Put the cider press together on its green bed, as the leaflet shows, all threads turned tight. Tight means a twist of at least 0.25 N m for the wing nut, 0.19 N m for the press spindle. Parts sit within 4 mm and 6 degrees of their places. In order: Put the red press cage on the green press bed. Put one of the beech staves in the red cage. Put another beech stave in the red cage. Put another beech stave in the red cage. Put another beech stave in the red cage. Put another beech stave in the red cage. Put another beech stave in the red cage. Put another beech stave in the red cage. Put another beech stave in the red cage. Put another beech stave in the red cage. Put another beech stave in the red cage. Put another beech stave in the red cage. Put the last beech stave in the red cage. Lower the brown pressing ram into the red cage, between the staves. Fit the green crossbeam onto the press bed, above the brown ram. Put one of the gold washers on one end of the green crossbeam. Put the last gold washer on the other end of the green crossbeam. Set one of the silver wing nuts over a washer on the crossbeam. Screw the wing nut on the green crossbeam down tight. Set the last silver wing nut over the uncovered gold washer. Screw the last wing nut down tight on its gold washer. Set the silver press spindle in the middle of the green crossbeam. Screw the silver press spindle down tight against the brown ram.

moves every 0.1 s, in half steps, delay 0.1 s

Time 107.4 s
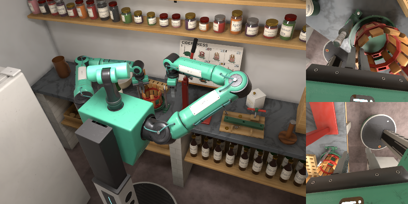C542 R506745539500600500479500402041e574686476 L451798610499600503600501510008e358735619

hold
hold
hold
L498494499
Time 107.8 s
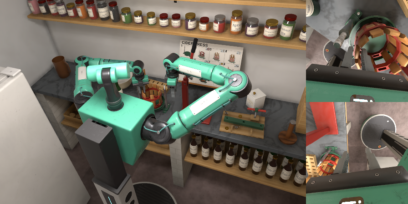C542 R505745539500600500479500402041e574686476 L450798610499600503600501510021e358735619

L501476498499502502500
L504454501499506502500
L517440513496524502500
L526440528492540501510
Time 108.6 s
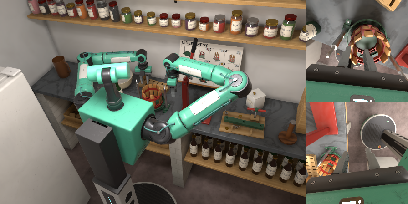C542 R506745539500600500479500402041e574686476 L457785622497600498597503477031e364730620

L485524615502524497500
L474526616504522498500e500510500
L465528614504520498500
L462526612504518498500
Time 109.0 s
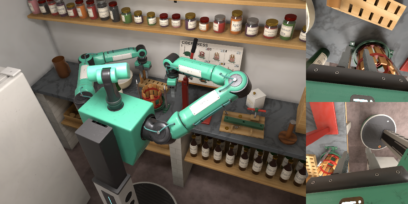C542 R505745539500600500479500402041e574687476 L454790646497600499592502461031e365733621

L458526604504516498500
L458522594505512496500
L465518572504510498500
L475512549503506500500e510502503
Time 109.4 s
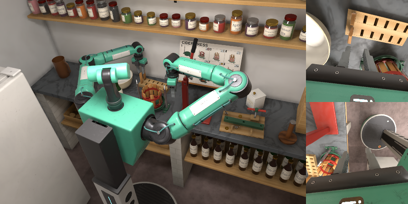C542 R505745539500600500479500402041e574687476 L447796667499600500587501451031e365736621

L489506524
L498500506503500500500
hold
hold
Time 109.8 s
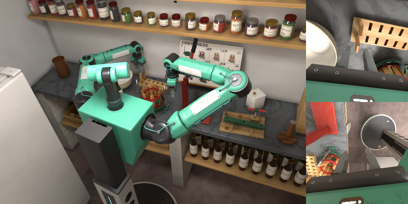C542 R505745539500600500479500402041e574686476 L445797672499600501586501450031e366736621

hold
hold
L498514496
L498528496
L498532496
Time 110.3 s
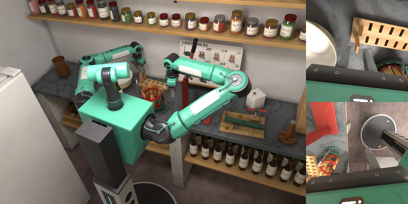C542 R505745539500600500479500402041e574686476 L445799672499600501586501450031e366737621

L500524497503500500500
L500514497
hold
hold
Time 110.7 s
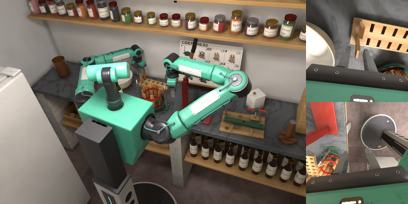C542 R505745539500600500479500402041e574686476 L445804672499600502586502450031e366739621

L500498497500500500469
hold
hold
hold
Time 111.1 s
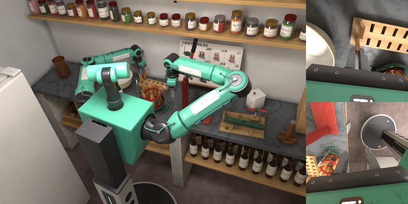C542 R505745539500600500479500402041e574686476 L445804672499600502586502450008e366739621

hold
hold
L501472498
L501444496500502500500
L503426482500504500500
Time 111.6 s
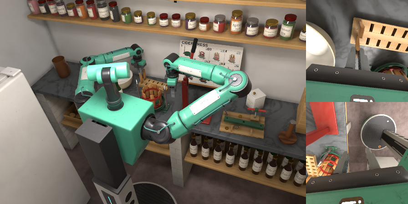C542 R505745539500600500479500402041e574686476 L445800672499600502586502450008e366739621

L505424464503506500500e493468500
L514420435506510499500e481462495
L521418410507514500500e484458495
L528420398507516500500
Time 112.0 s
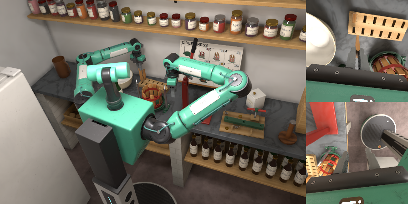C542 R505745539500600500479500402041e574686476 L447785662500600506583503445008e362732620

L534424393504516501500
L541426390502514501500
L545430388499512502500
L552436386496512502500e545468504
